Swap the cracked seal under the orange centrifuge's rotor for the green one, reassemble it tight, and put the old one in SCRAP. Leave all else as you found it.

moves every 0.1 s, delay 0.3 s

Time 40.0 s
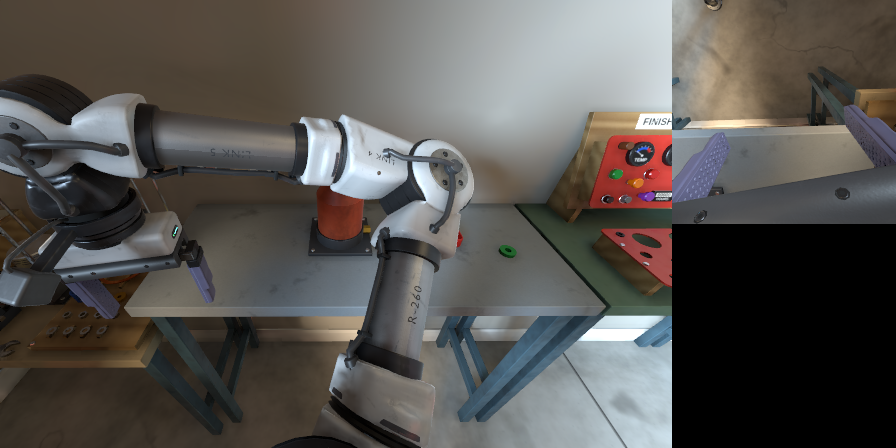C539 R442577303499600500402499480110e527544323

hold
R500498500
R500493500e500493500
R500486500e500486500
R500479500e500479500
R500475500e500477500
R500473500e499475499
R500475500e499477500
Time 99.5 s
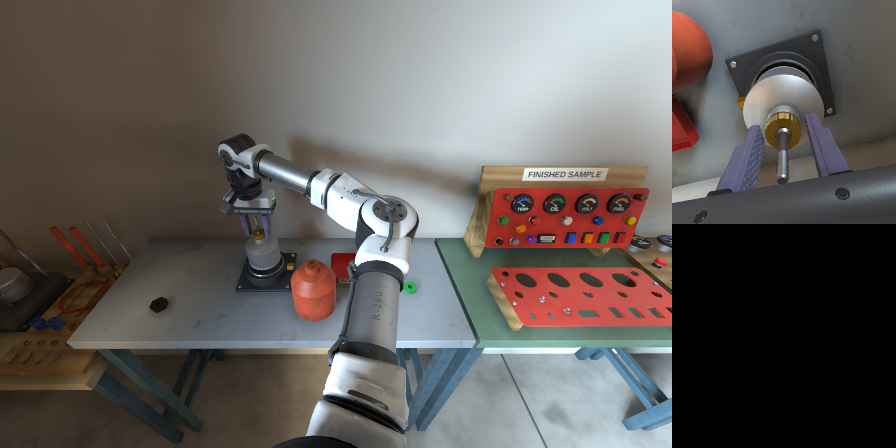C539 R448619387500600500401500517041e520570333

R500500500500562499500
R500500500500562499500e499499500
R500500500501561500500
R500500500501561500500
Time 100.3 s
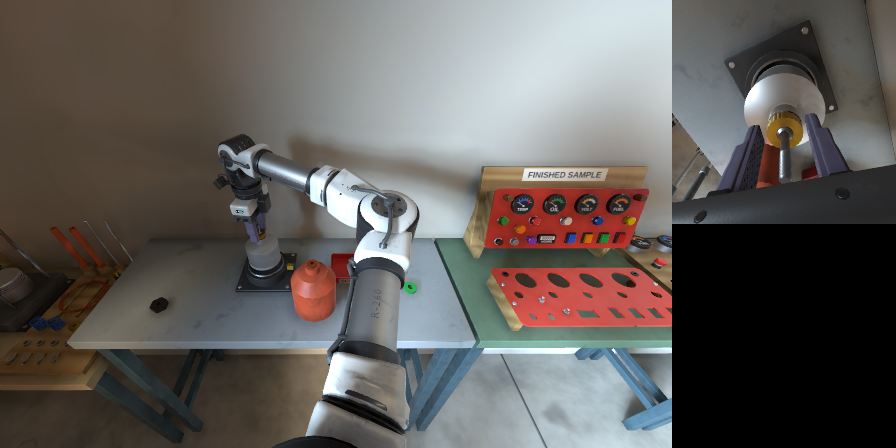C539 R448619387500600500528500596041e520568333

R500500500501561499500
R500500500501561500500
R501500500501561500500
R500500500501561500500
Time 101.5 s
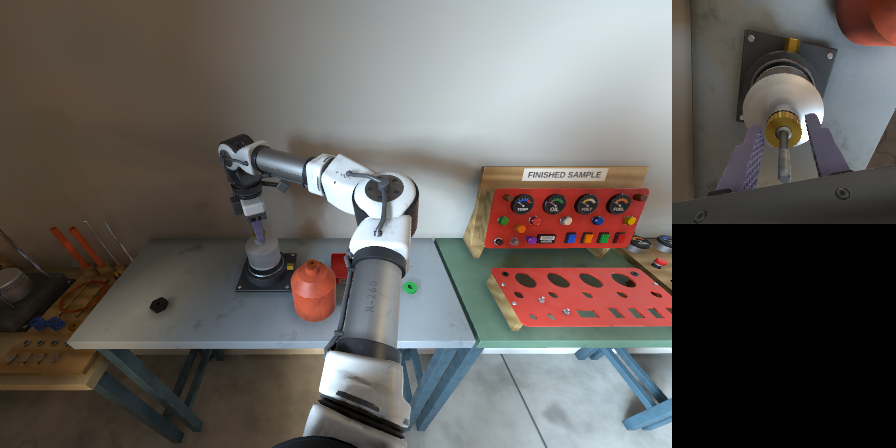C539 R448619387500600500531500405041e518558331

hold
hold
R500500500500496500500
R500500500499476500500
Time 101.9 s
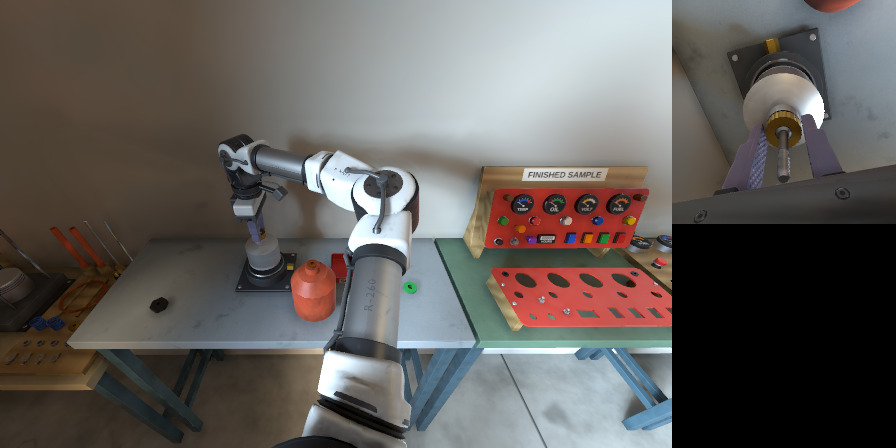C539 R448619387500600500498500400032e518557331

R500500500499455500500
R500500500499442500500
R500500500499439500500
R500500500499439500500
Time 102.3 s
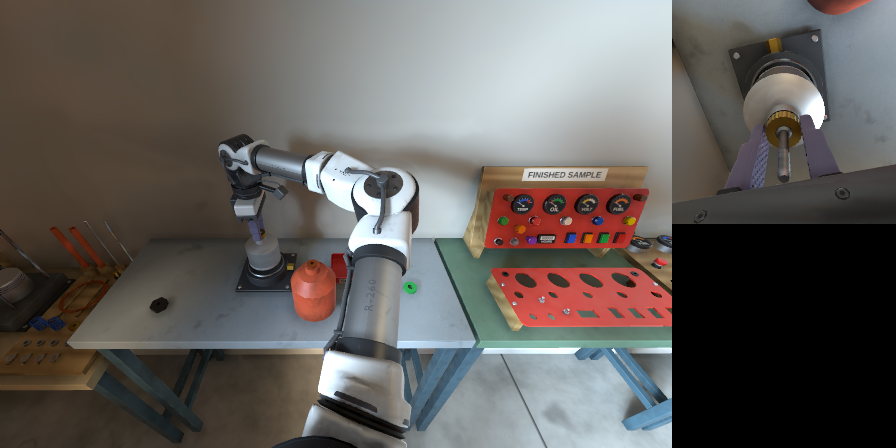C539 R448619387500600500510500400031e518557331

R500500500499439500500
R500500500498439500500e501512502
R500500500498439500500
R500500500499439500500
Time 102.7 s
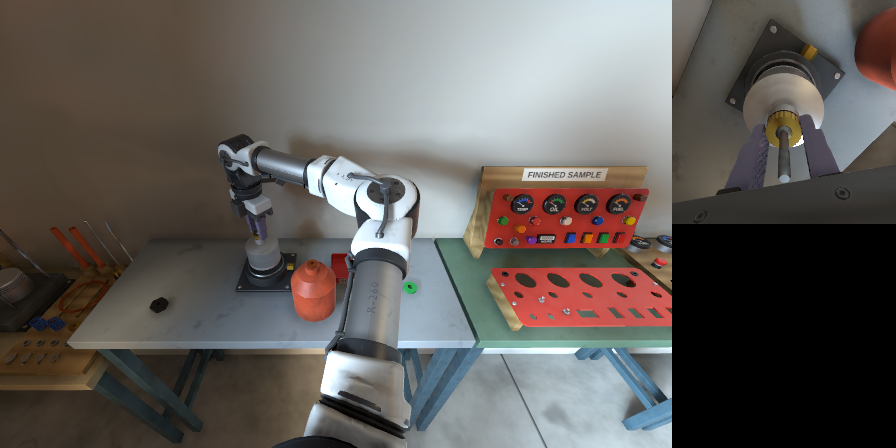C539 R448619387500600500579500439031e519561331

R500500500500438500500
R500500500500438500500
R500500500499439500500
R499500500499439501500
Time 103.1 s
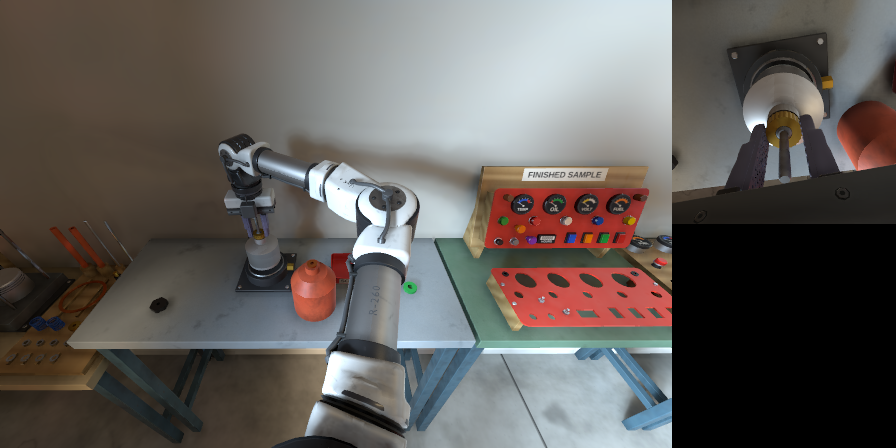C539 R448619387500600499598500518031e519564332

R499500500499439501500
R499500500499439501500
R499500500499439501500
R499500500498438500500
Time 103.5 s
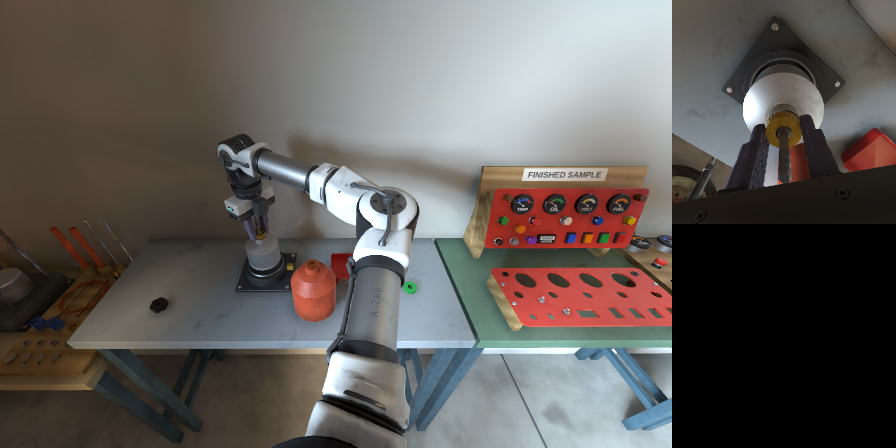C539 R448619387501600500552500586031e519567333

R499500499498438500500
R499500499498439500500
R499500499498439501500
R499500499498439501500
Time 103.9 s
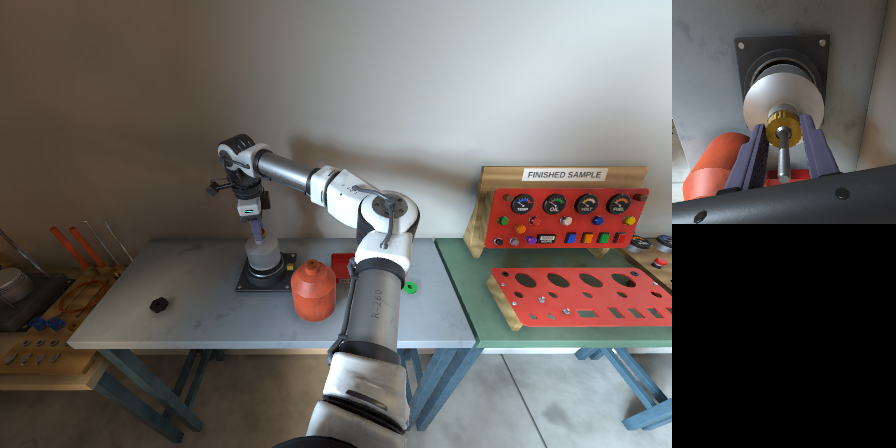C539 R448619387501600501470500595031e520568333

R499500499499438500500
R499500499499438500500
R499500499499442500510
R499500499499462500500
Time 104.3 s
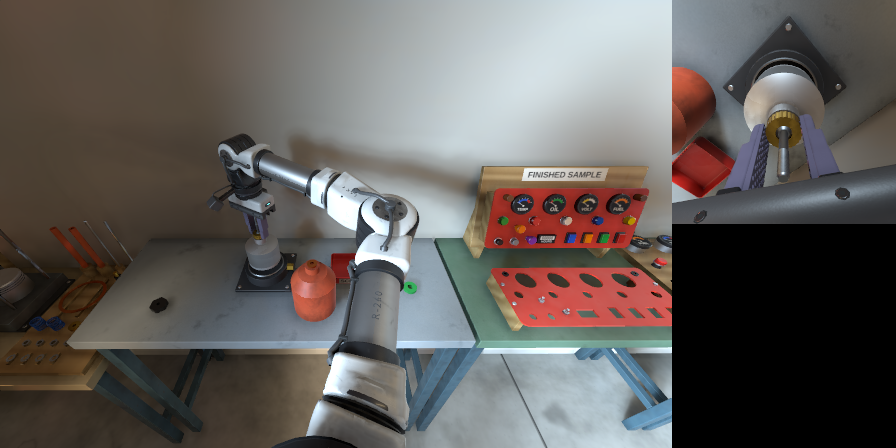C539 R448619387500600500409500541031e520570333

hold
hold
hold
hold
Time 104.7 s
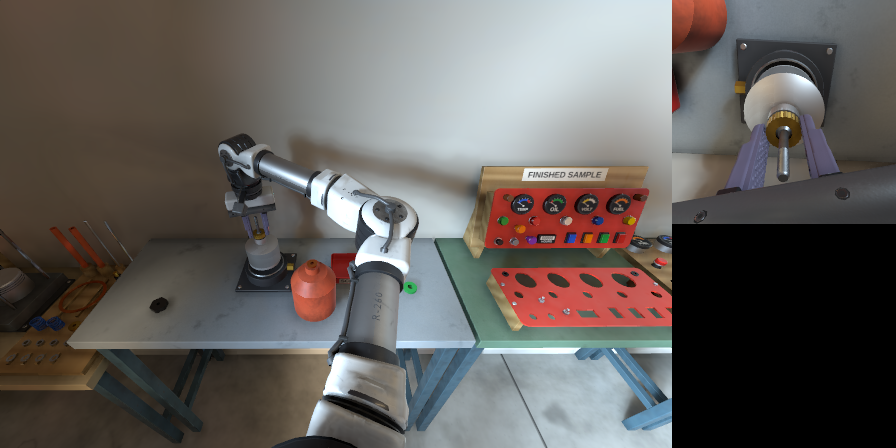C539 R448619387500600500405500469033e520571333

R501499500500523500500
R501499500501547500500
R501500500501560499500e500499500
R500500500500561499500
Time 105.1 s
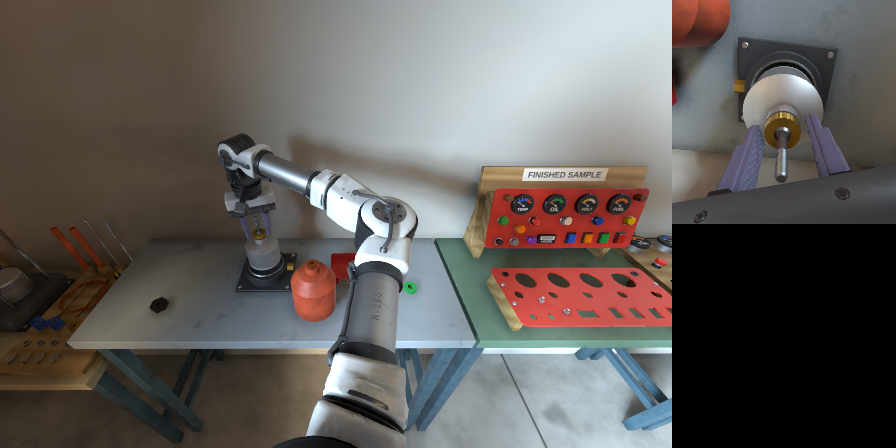C539 R448619387500600500405500468041e520571333

R499500500500561500500
R500500500501561500500
R500500500501561500500
R500500500501561500500
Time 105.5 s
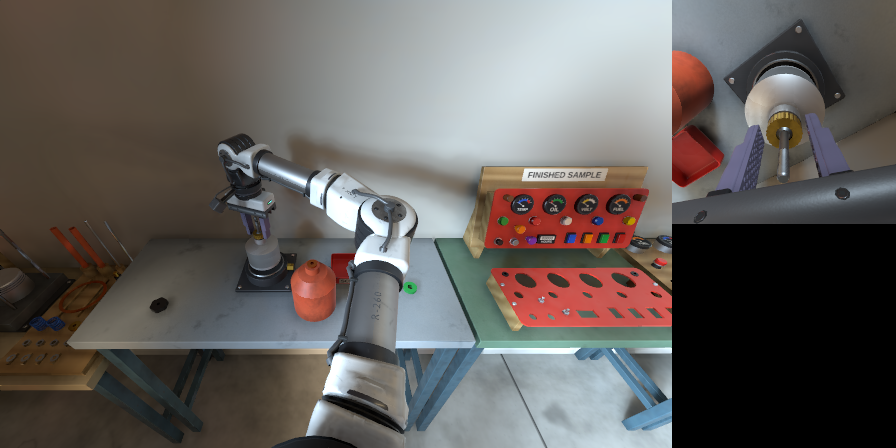C539 R448619387501600499412501547041e519571333

R500500500501561500500
R501500500500561499500
R500500500500562500500
R500500500501562500500
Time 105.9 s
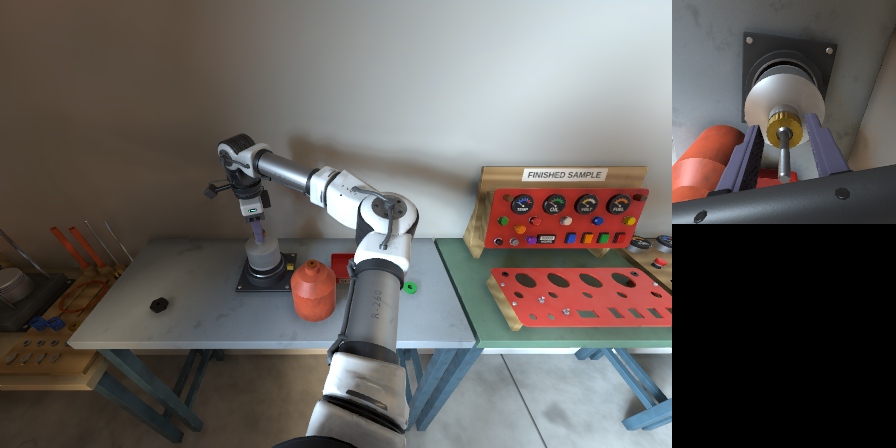C539 R448619387500600500476500597041e520569333

R500500500501561499500
R500500500501561499500
R500500500501561500500
R500500500501561500500
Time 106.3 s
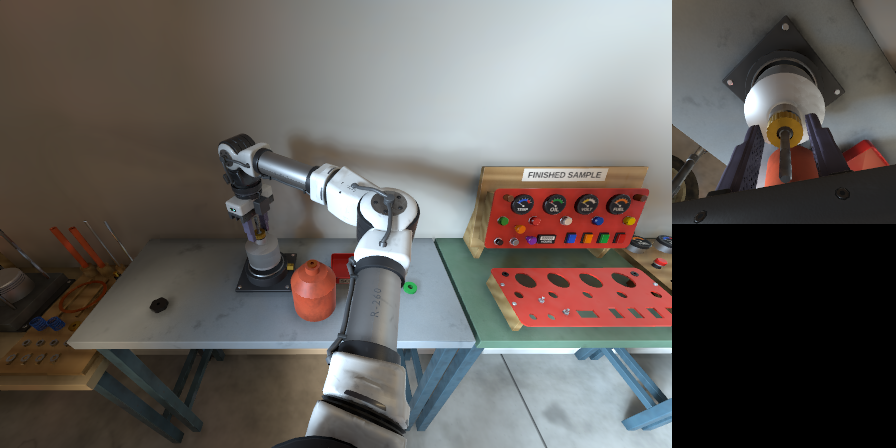C539 R448619387500600500557500582041e520567333

R500499500500561500500
R500500500500561500500
R500501500500561500500e500496499
R500500501501561499500
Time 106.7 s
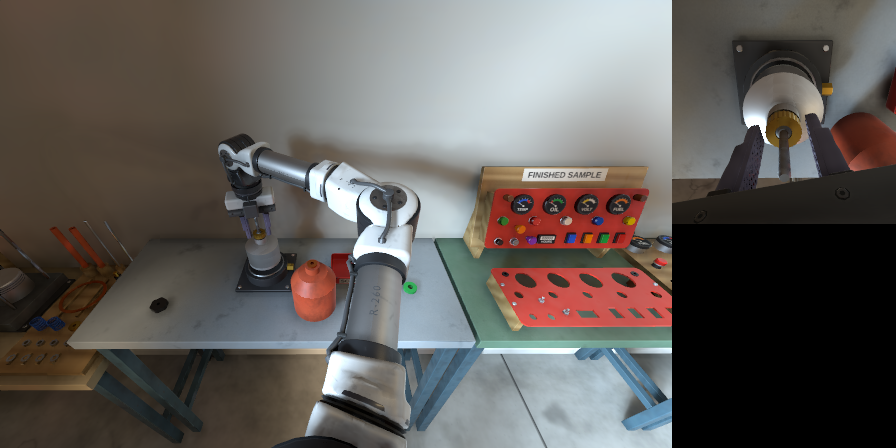C539 R448619387500600500599500512041e519564332

R500499500501561499500
R500499500501561499500
R501500500501561500500
R500500500500558500479
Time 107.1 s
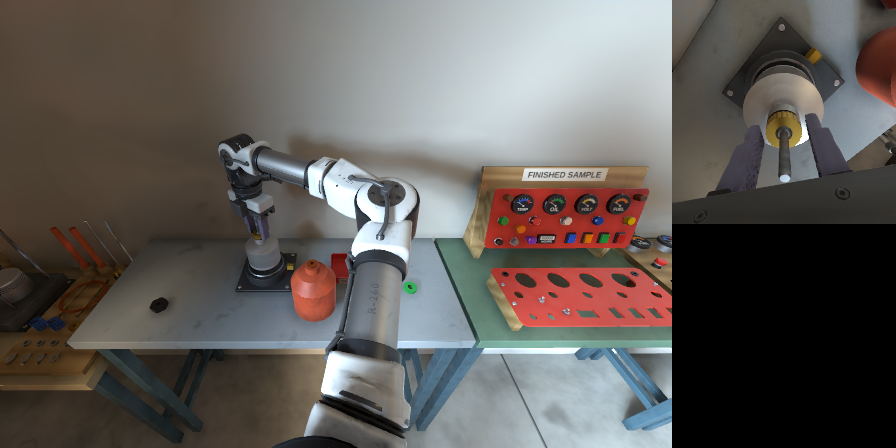C539 R448619387500600500575500434041e519562332

R500500500500538500500
R500500500500516500500
hold
hold
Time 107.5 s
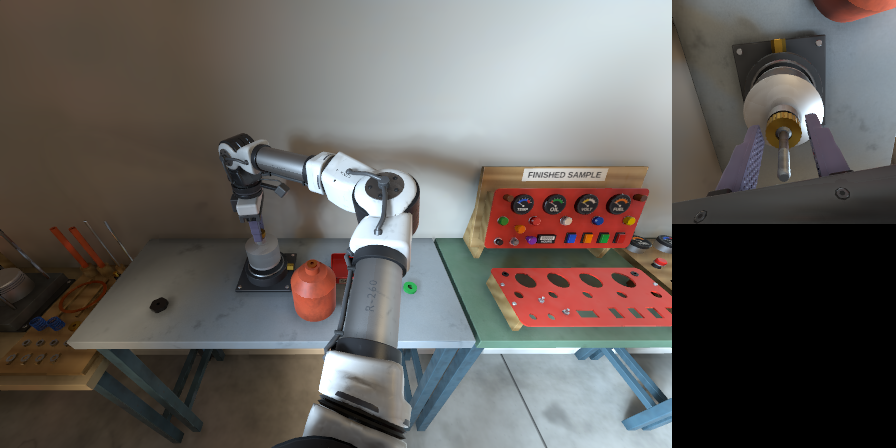C539 R448619387500600500505500400041e518558331

hold
R500500500500496500500
R500500500500476500500
R500500500500455500500
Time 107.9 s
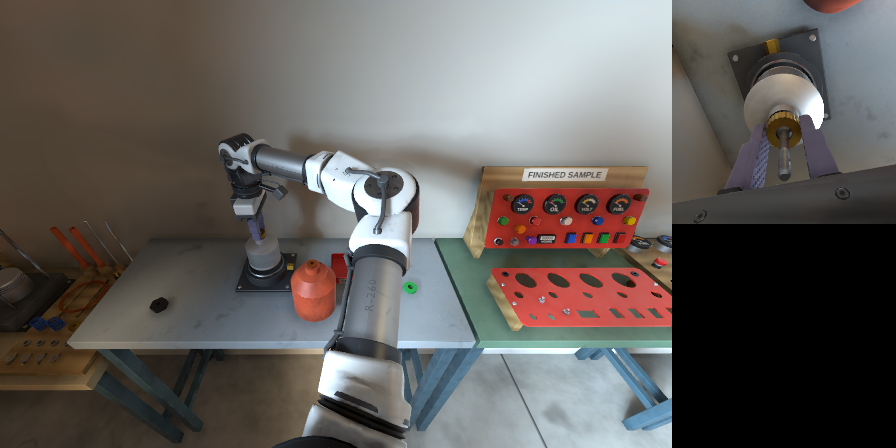C539 R448619387500600500498500400030e518557331

R500500500499442500500
R500500500499439500500
R500500499499439501500
R500500499499439500500
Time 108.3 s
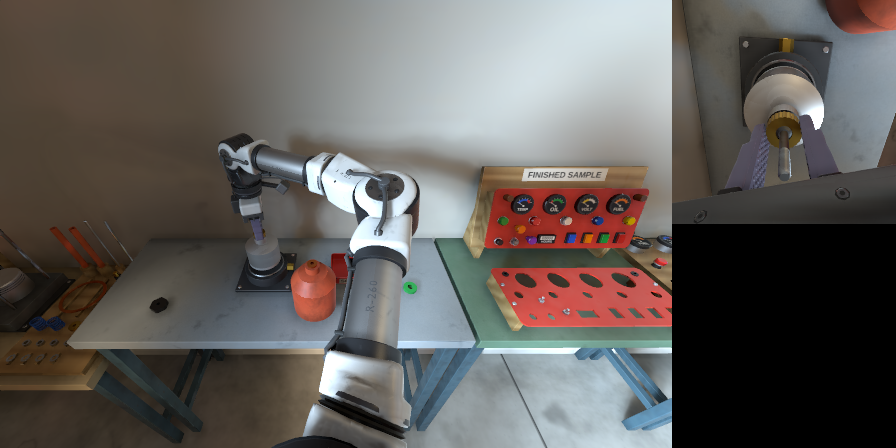C539 R448619387500600500538500407030e519558331

R500500499499439500500
R500500499499438500500
R500500499498439500500
R500500499498439500500
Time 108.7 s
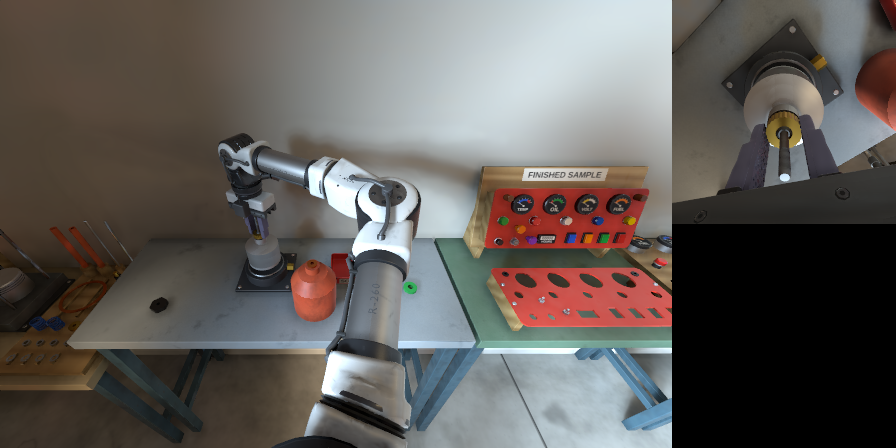C539 R448618387500600500594500467030e519561332

R500500499499439500500
R500500499499438500500
R500500499499439500500
R500500499499439500500
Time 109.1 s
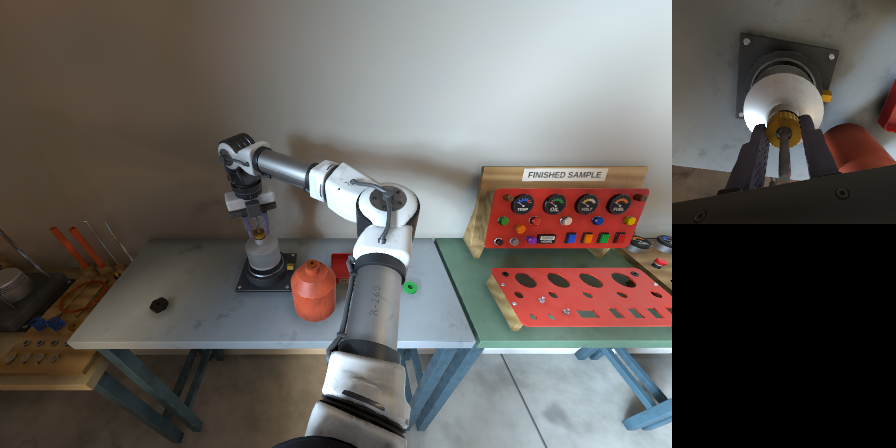C539 R448618387500600500588500548030e519564332

R500500499499439500500e499508502
R500500499498438500500
R500500500498438500500
R500500500498439500500
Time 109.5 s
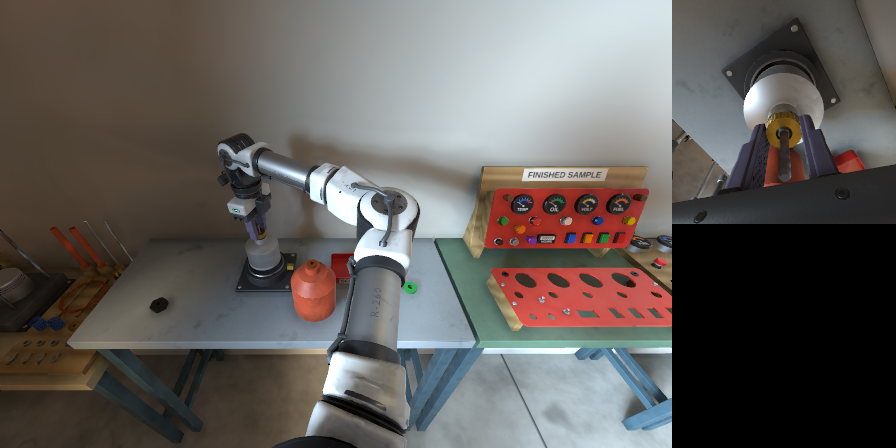C539 R448618387500600501522499597030e520566333

R500500500499439500500
R500500500499439500500
R500500500499439500500
R500500500499439500500
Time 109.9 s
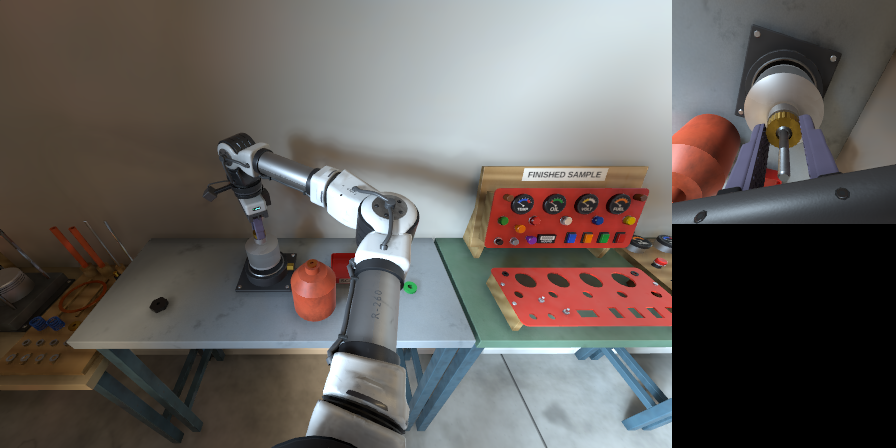C538 R448618387500600501442500581030e520569333

R500500500499439500500
R500500500499442500510
R499500500499462500500
R499500500499484499500
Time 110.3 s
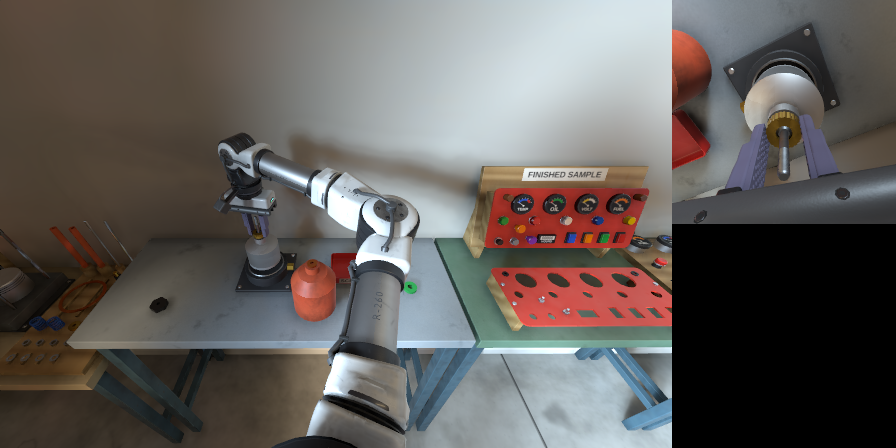C539 R448618387500600501401500511030e520570333

hold
R501500500500504500500
R501500500500524500500
R501500500500545500500
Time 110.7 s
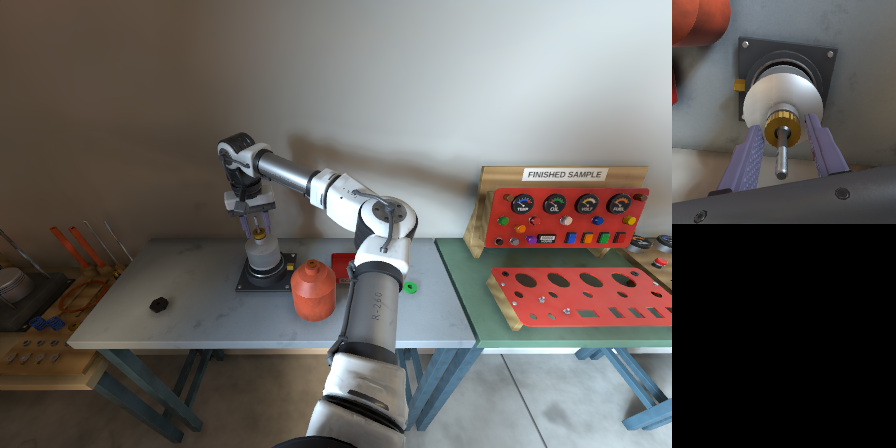C539 R448618387500600500406500467040e519571333

R500500500501558500500
R500500500501561500500e501500500
R500500500501561500500
R500500500500561500500
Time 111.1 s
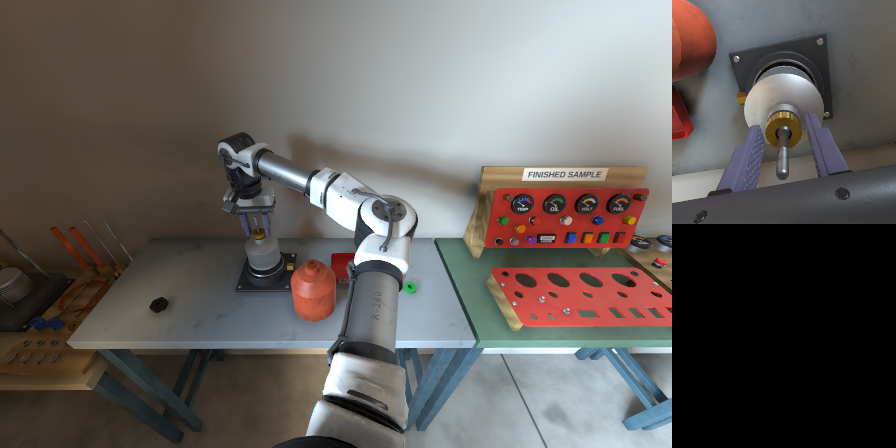C539 R448618387500600500400500506040e519570333

R500500500500561499500
R500500500500561499500
R500500500501561499500
R500500500501561500500
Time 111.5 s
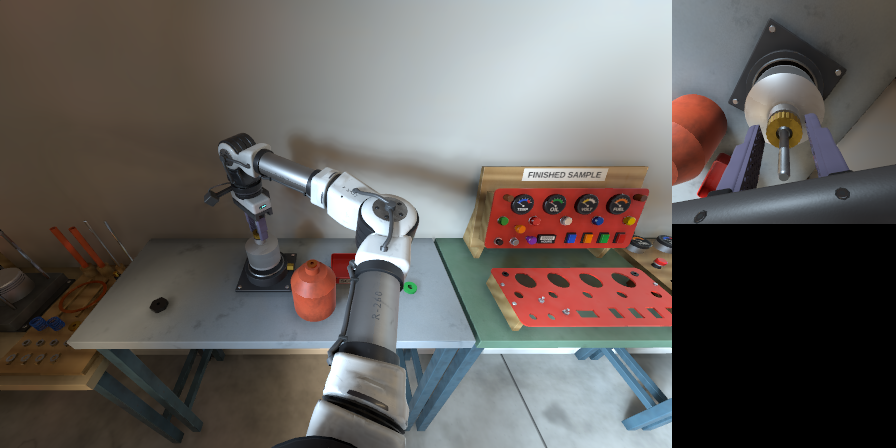C539 R448618387500600500438500579040e520570333

R500500500501561500500
R500500500501561500500
R500500500501562499500
R500500500501562499500
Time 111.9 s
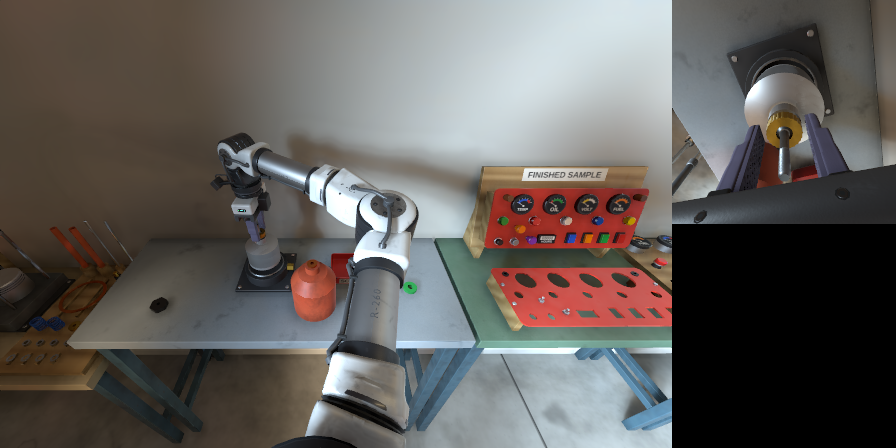C539 R448618387500600500518500598040e519568333

R500500500501561500500
R500500500501561500500
R500500500500561500500
R500499500500561500500
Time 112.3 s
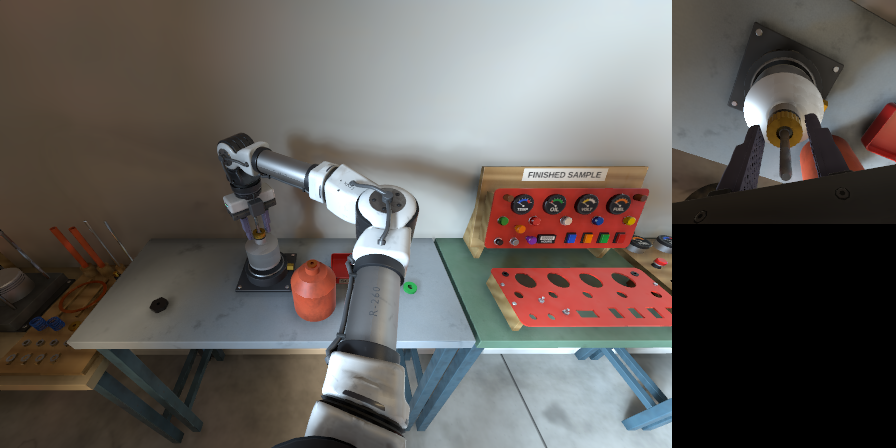C539 R448618387501600500586499552040e519565333

R500500500501561500500
R501500500501561499500
R500500500501561499500
R500500500500561500500e499495499
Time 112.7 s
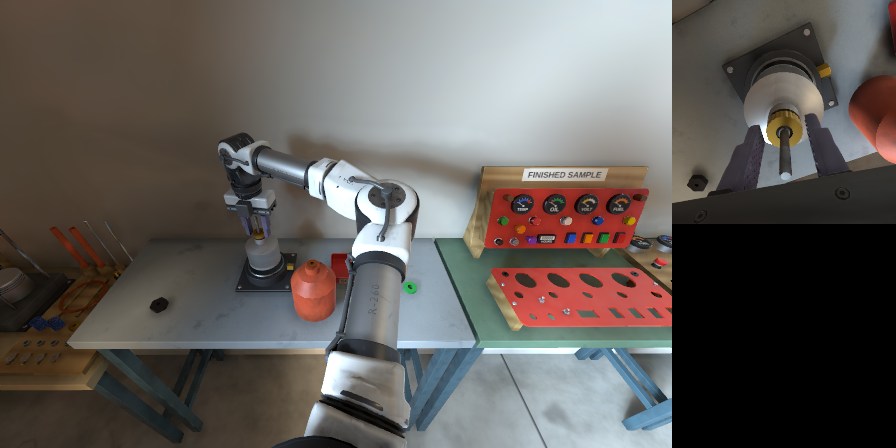C539 R448618387500600499596500471040e519563332

R500500500501561500500
R501500500501558500479
R500500500500538500500
R500500500500516500500
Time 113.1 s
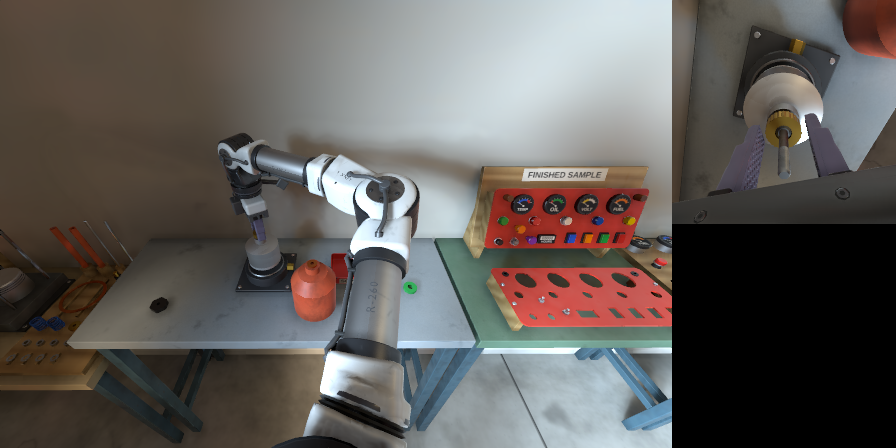C539 R448618387500600500542500409040e519560331

hold
hold
hold
hold
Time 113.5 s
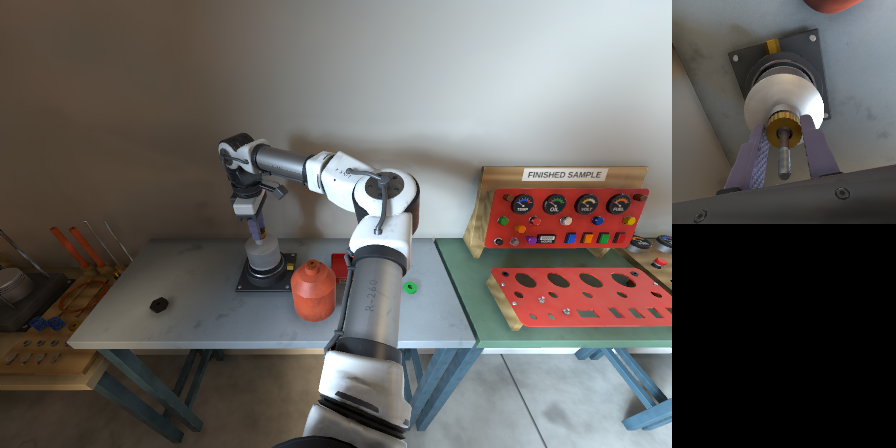C539 R448618387500600500498500400031e518558331

hold
R499500500500476500500
R499500500499452500500
R499500500499439501500
R499500500499439501500
R499500499499438500500
R499500499499438500500
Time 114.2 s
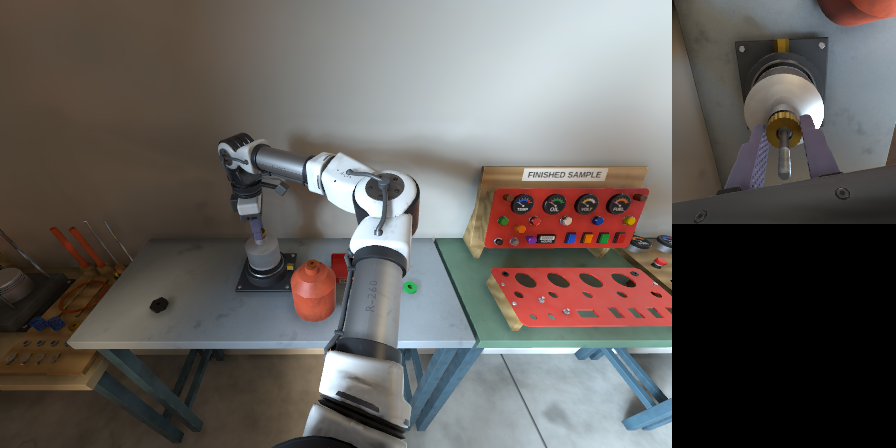C539 R448618387500600500529500404031e518559331

R499500499499438500500
R499500499499438500500
R499500499499438500500
R500500499499438500500
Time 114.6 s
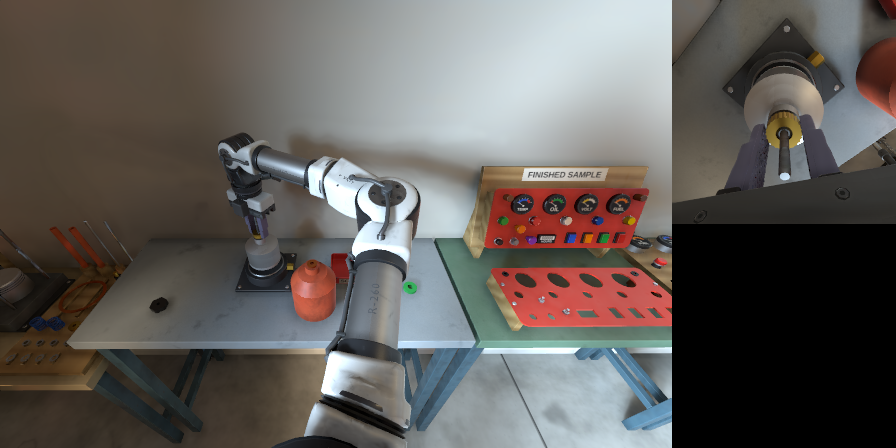C539 R448618387500600500591500458031e519562332

R500500499499439500500
R500500499499439500500
R499500499499438500500
R499500499499438500500
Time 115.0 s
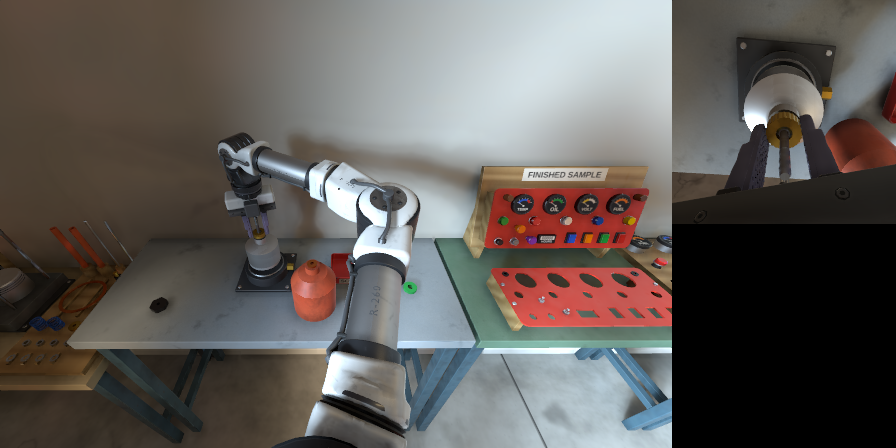C539 R448618387500600500591500541031e519564332

R500500499499438500500
R500500499498438500500
R500500500498438500500
R500500500498438500500
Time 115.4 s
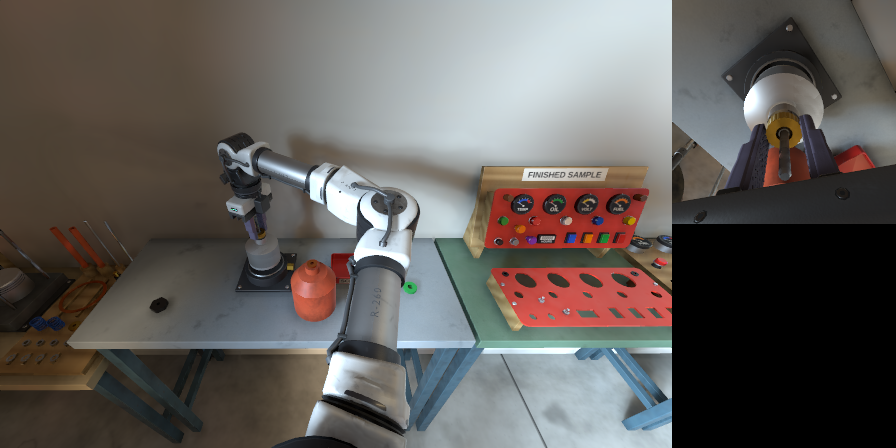C539 R448618387500600501530499595031e520567333

R500500500499439500500
R500500500499439500500
R500500500499438500500
R499500500499442500500e499507501
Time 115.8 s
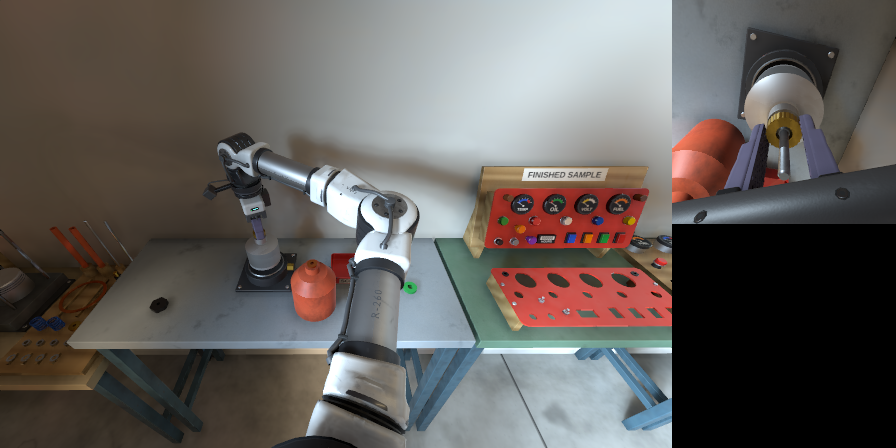C539 R448618387500600501448500585031e520569333

R499498500499462500500
R500497500500484500500
R500497500500497500500
R500498500
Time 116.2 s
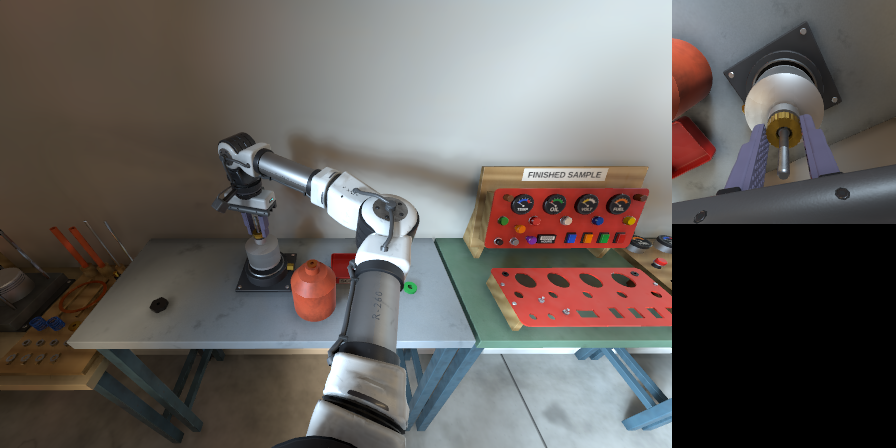C539 R448618387500600500402500519031e520570333

hold
hold
hold
R500493500
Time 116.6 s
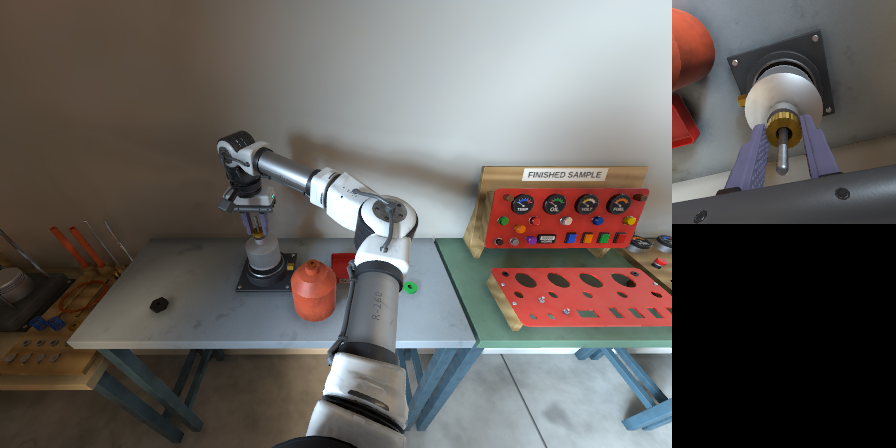C539 R448617387500600500400500505031e519571333

R500485500
R500470500
R499459500
R498456499500501500500
R497464497500503500500
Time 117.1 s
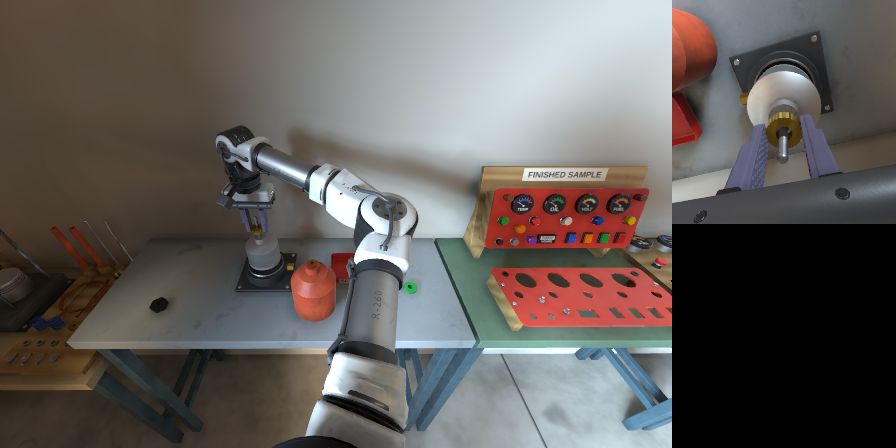C539 R448613387500600500400500505031e519569333

R491480491500509500500
R485495484500515500500
R477512476500522500500
R473524471500526500500
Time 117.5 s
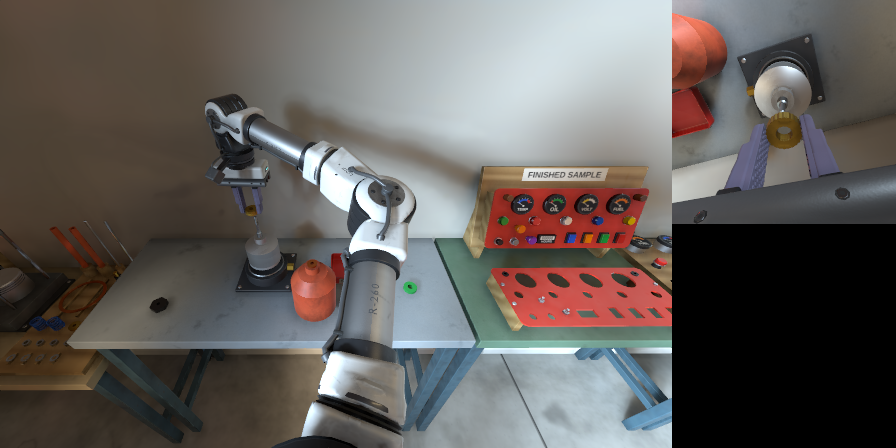C539 R447598386500600500400500508031e517561332

R472534469500527500500
R472538469500526500500
R473541470500524500500
R474542472500522500500
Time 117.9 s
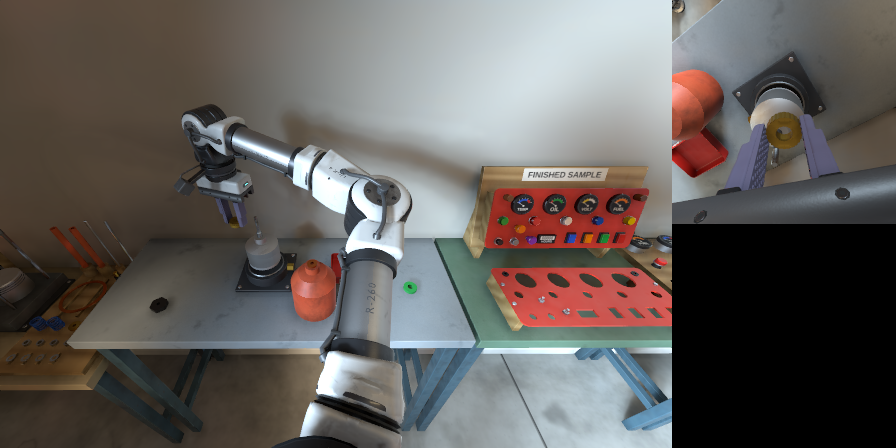C539 R438603376500600500407500538031e515561333

R477544474500521500500
R478545475500521500500
R479547477500521500500
R481549479500520500500
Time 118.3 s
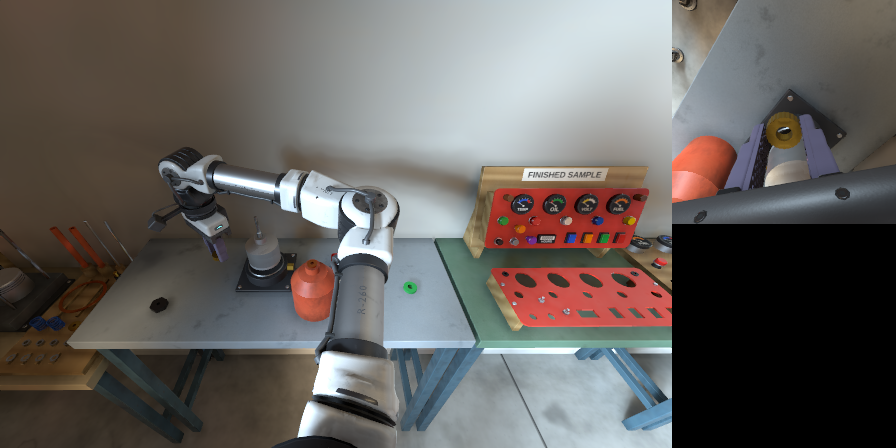C539 R427620365500600500424500565031e512567334

R484550482500517501500
R488549486500513501500
R493542491500508500500
R497533496
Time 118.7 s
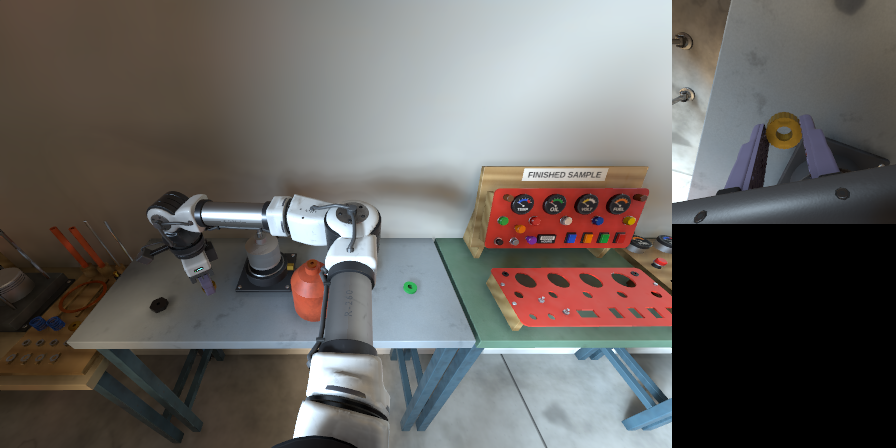C539 R419639356501600500446501584031e507575336

R499522499e498516500
R500512500e499509500
R500505500e500504500
hold
